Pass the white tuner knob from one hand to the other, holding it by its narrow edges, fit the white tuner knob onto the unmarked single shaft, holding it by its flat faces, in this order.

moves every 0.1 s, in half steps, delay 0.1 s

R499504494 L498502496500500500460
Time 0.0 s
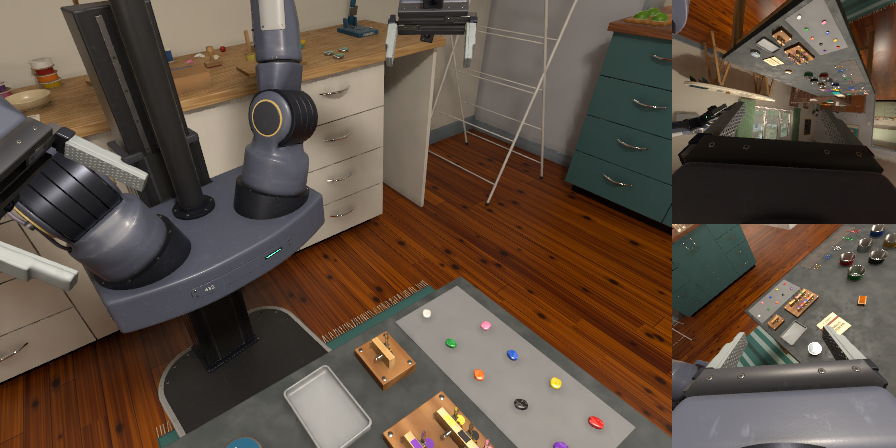C537 R449558322583556496484515402110e351512379 L535552414480549415598501478110e472505471

L499506490501502498460
R500504496 L498512485503506495460
L495522471506516490500
L493534458510522485460
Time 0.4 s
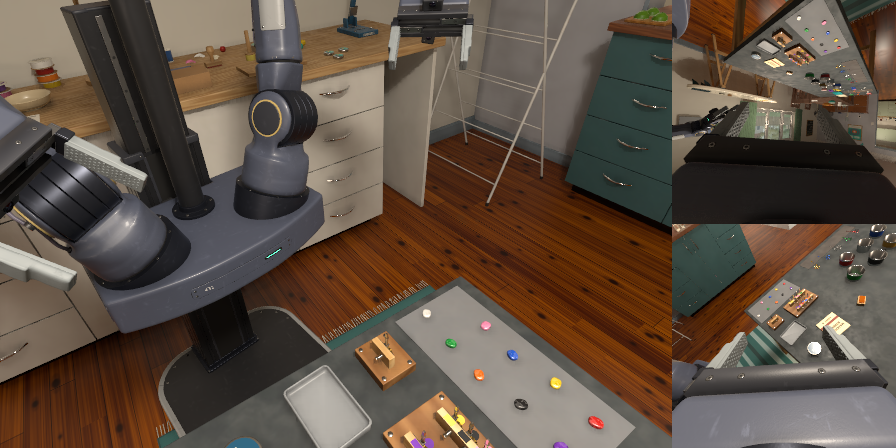C537 R449558322583556496484515402110e351512379 L535554412478551417596498473085e473505470

L493544448512528481460
L491546447513530480460
L490548444514532478471
L490550444514532478500
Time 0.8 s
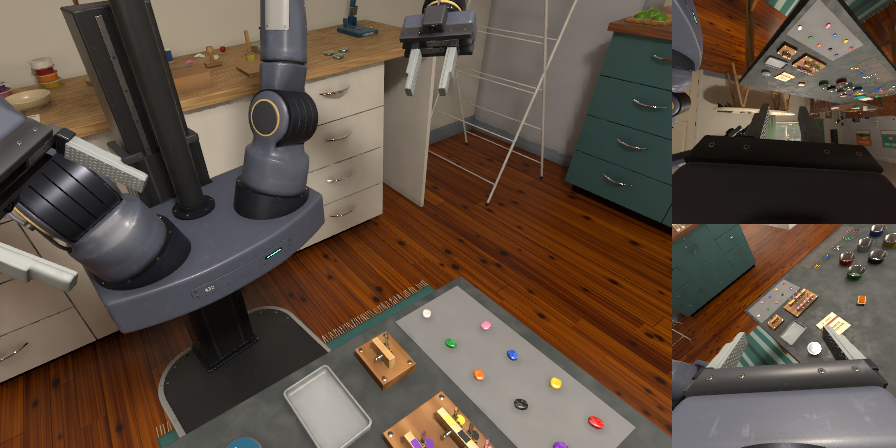C537 R449558322583556496484515402110e351512379 L533563402470562427587488453027e481505468

L492552445514532478500
L493552448514530478500
L493550448514530478500
L493550451514530478500
